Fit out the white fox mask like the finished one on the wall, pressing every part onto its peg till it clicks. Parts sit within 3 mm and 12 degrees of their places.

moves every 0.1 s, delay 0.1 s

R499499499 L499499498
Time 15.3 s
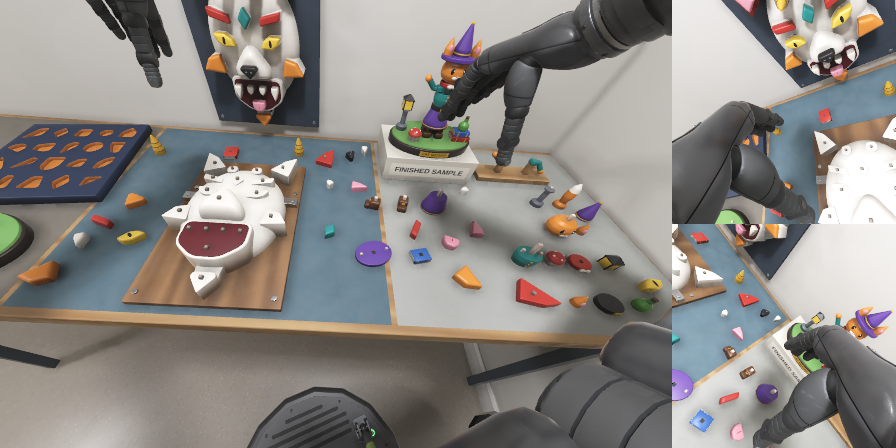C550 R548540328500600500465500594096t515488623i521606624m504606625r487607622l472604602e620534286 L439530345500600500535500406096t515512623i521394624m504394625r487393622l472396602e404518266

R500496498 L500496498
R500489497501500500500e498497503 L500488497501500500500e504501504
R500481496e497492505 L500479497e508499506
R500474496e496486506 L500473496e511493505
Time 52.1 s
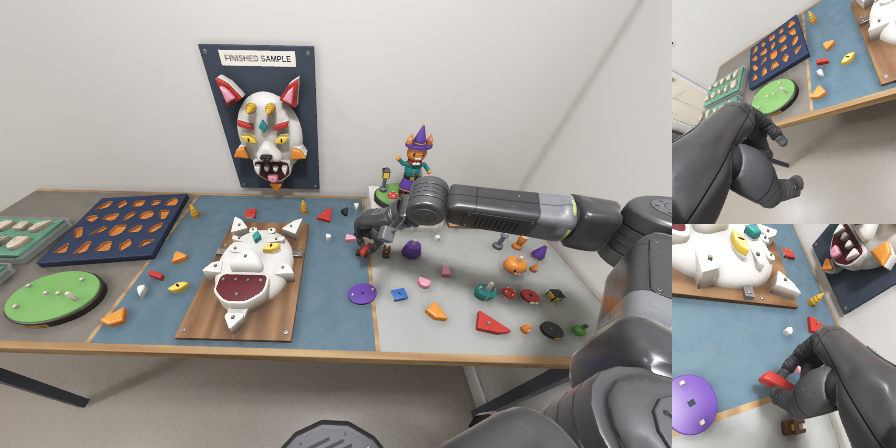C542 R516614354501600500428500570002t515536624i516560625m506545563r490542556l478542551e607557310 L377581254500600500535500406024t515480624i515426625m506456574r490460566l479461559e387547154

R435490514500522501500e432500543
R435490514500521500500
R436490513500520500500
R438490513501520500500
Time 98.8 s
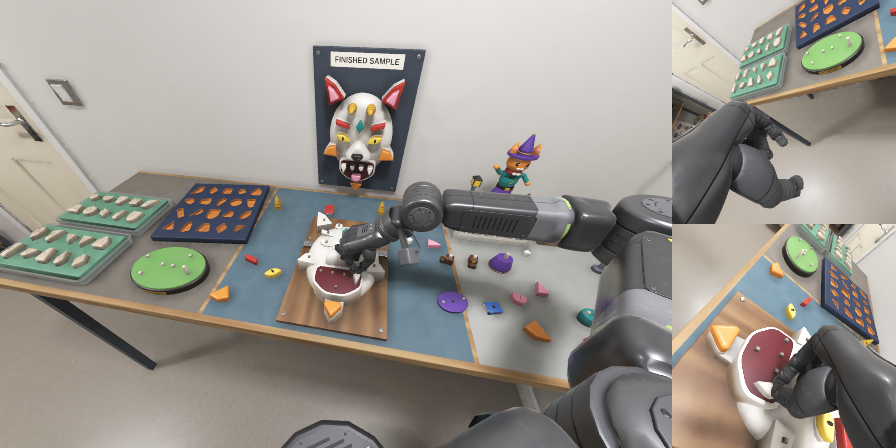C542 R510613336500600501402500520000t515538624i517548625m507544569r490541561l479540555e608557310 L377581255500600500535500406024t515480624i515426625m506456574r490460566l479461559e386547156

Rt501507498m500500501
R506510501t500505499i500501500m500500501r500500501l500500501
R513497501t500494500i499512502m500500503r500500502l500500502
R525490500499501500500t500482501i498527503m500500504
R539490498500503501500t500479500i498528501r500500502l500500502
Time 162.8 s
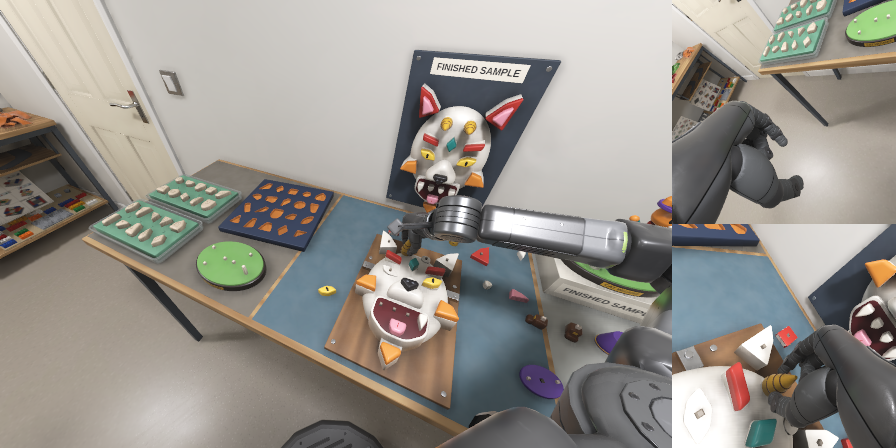C542 R547616357502600504489496599011t515529624i516565625m507545563r490543556l478542551e619558295 L377580254500600500535500406024t515480624i515426625m506456574r490460566l479461559e387548154

Rt500495500i500504500m500500502r500499501l500499501
Ri500505500m500499506r500500503
Rt500496501r500499504l501498505
Ri499502500m500500506r500499503l501499503
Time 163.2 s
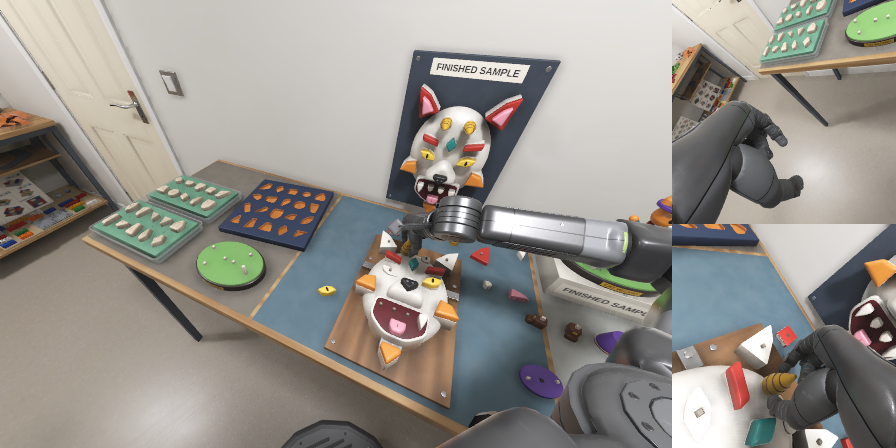C542 R547616356502600504489496599018t514524624i516570625m507544567r490542558l478541552e619558295 L377580254500600500535500406024t515480624i515426625m506456574r490460566l479461559e387548154

Rm500500506r500497504l501499506
Rr500498504
Rl500499504
Rt501500500r500500502l500500502
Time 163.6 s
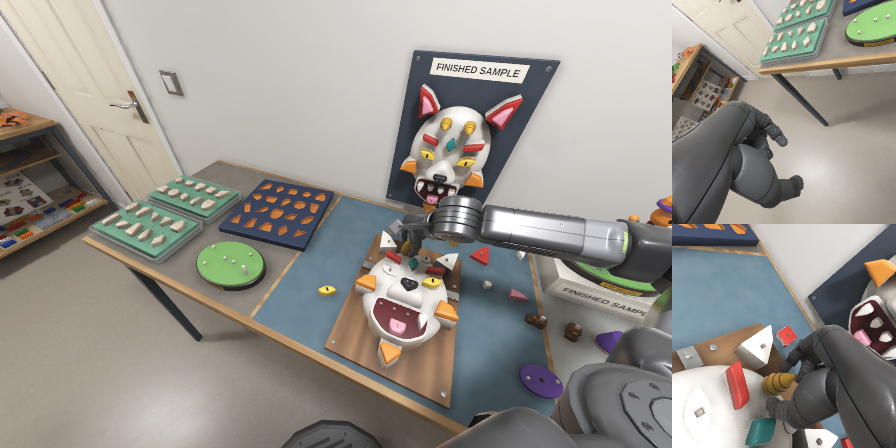C542 R547616356502600504489496599020t514523624i515571625m507543573r490540563l479539558e619558295 L377580254500600500535500406024t515480624i515426625m506456574r490460566l479461559e387548154

Rr500500502l500500501
Rm499500501
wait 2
R499500502
hold
R499500502
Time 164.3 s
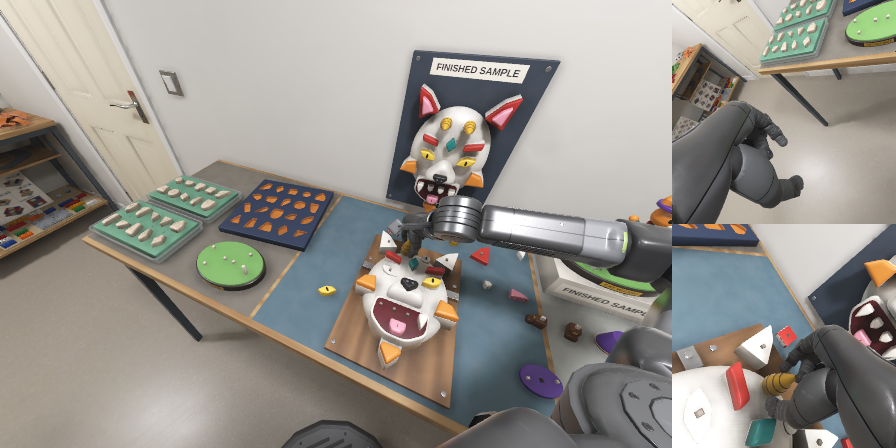C542 R547616357502600504489496599020t515523625i515571625m506543574r490540565l478539559e619558295 L377580254500600500535500406024t515480624i515426625m506456574r490460566l479461559e387548154

hold
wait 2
R499487501498500500500
R501475501496500500500t500497500i500503500m501500500
R512474501497498499500t500493500i500506500
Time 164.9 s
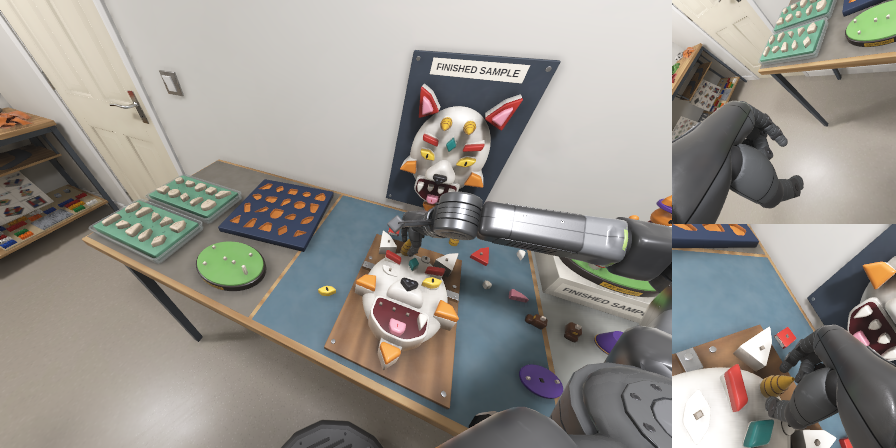C542 R546613357502600503489498599020t515523625i515571625m506543574r490540565l478539559e618558295 L377580254500600500535500406024t515480624i515426625m506456574r490460566l479461559e387548154

R526484500498495499500i500506500
R544498500499487500500
R555508499499480501500m499500500
R561514498500476502500e520488447
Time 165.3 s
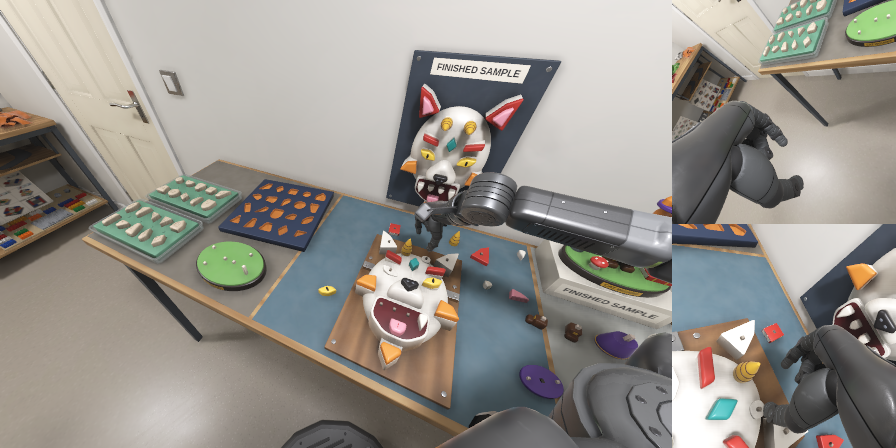C542 R559609356503600500477501597029t515516625i515577625m507543574r490540565l478539559e623554287 L377580254500600500535500406024t515480624i515426625m506456574r490460566l479461559e387548154

R558514498500477502500e513492457
R555512502500478501500
R553512504500478500500
R552513507500478500500
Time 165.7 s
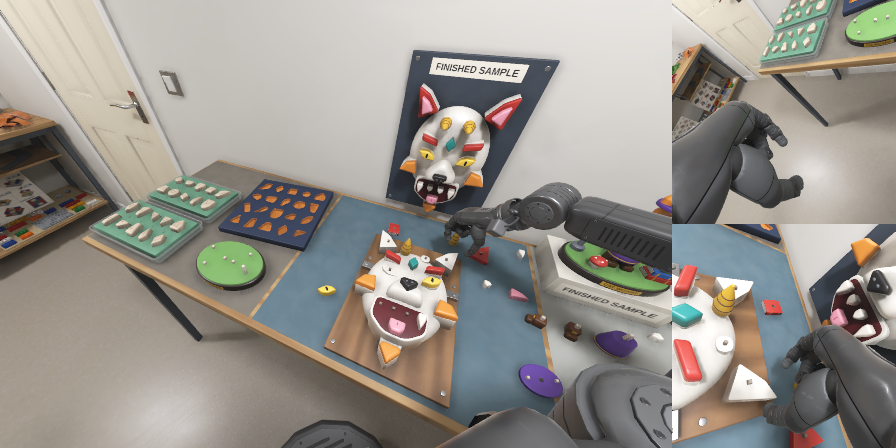C542 R581614356501600500449500586030t515516625i515577625m506543574r490540565l478539559e629550270 L377580254500600500535500406024t515480624i515426625m506456574r490460566l479461559e386548155

R549514512500478501500
R544513516500481501500
R536511520500487500500
R526508518500493499500
